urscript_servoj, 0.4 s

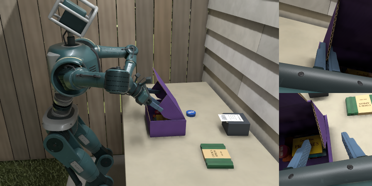R joints 109 50 -124 140 -150 74 102, 449 -177 977, 77 1 -63, 5 -100 4, 68. L joints 85 22 -123 122 -8 -102 120, 485 73 951, 99 1 -16, 1 -100 1, 3. Torso joints 385. Base. Camera 261 -1345 1547, 7 92 -39, 100 -9 -1
servoj([1.9061, 0.8768, -2.1576, 2.4355, -2.6123, 1.2876, 1.7738]) # right
rq_move(98) # right
servoj([1.4827, 0.3785, -2.1522, 2.1295, -0.1426, -1.7816, 2.0957]) # left
rq_move(249) # left
set_torso([0.385])
set_base([0.000, 0.000, 0.0000])

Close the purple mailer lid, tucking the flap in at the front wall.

servoj([2.1993, 1.0715, -2.1300, 2.3571, -2.1173, 1.0756, 1.0735]) # right
servoj([1.4833, 0.3746, -2.1524, 2.1274, -0.1433, -1.7898, 2.0920]) # left
rq_move(255) # left
set_torso([0.384])
set_base([0.000, 0.000, 0.0003])
